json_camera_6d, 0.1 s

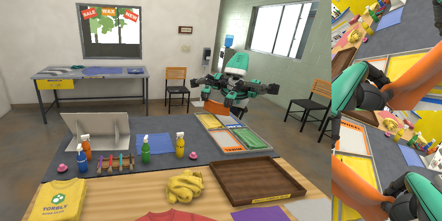R 385 -95 1801, 0 94 35, -45 31 -84, 0, tips 14 44 122, 21 57 126, 5 56 125, -13 50 122, -27 52 110. L 538 -43 1705, -10 90 43, 70 -25 67, 0, tips 18 -45 122, 22 -60 126, 5 -55 125, -13 -50 121, -28 -52 109. Base. Camera 806, 4 -91 -41
{"right": {"position": [0.385, -0.095, 1.801], "rotation": [0.892, 0.162, -0.421, -0.452, 0.311, -0.836], "gripper": 0.000, "thumb": [0.014, 0.044, 0.122], "index": [0.021, 0.057, 0.126], "middle": [0.005, 0.056, 0.125], "ring": [-0.013, 0.050, 0.122], "little": [-0.027, 0.052, 0.110]}, "left": {"position": [0.538, -0.043, 1.705], "rotation": [-0.709, -0.370, 0.601, 0.698, -0.248, 0.671], "gripper": 0.000, "thumb": [0.018, -0.045, 0.122], "index": [0.022, -0.060, 0.126], "middle": [0.005, -0.055, 0.125], "ring": [-0.013, -0.050, 0.121], "little": [-0.028, -0.052, 0.109]}, "base": [0.000, 0.000, 0.000]}

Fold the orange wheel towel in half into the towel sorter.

{"right": {"position": [0.386, -0.095, 1.801], "rotation": [0.892, 0.164, -0.422, -0.452, 0.312, -0.836], "gripper": 0.000, "thumb": [0.021, 0.079, 0.100], "index": [0.020, 0.032, 0.114], "middle": [0.005, 0.045, 0.119], "ring": [-0.013, 0.050, 0.122], "little": [-0.027, 0.052, 0.110]}, "left": {"position": [0.539, -0.043, 1.705], "rotation": [-0.709, -0.371, 0.600, 0.698, -0.248, 0.671], "gripper": 0.000, "thumb": [0.021, -0.079, 0.101], "index": [0.019, -0.033, 0.114], "middle": [0.005, -0.043, 0.119], "ring": [-0.013, -0.051, 0.122], "little": [-0.027, -0.053, 0.109]}, "base": [-0.002, 0.058, -0.086]}
